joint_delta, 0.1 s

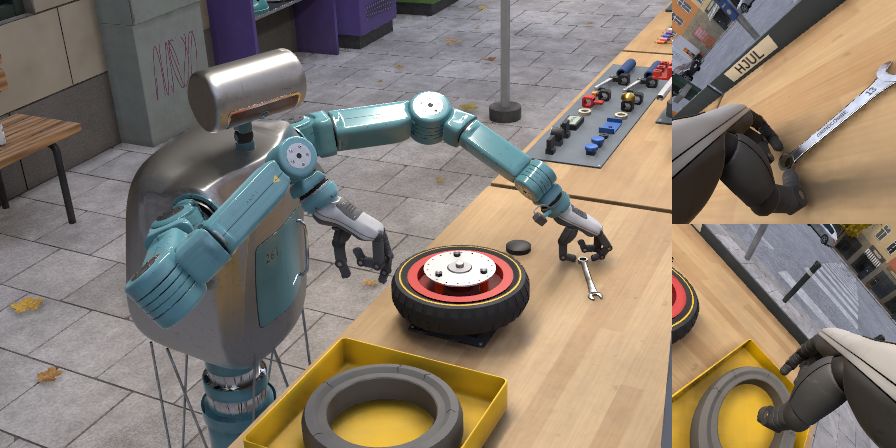R joints 123 65 -73 127 86 -97 61, 447 -259 271, 0 0 -100, 100 -1 0, 32, tips 16 15 124, 15 79 126, 6 44 74. L joints 108 37 -123 62 74 -42 60, 705 358 0, 0 0 -100, -94 -33 0, 17, tips 17 -25 106, 17 -70 107, 6 -43 74. Torso joints 225. Base. Camera 980 -1490 1020, -38 81 -44, 92 39 -8

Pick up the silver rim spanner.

R500500500500500500500499t500500500m500500499 L483502520495483497500499t499500500i500500500m500500500 B500500500
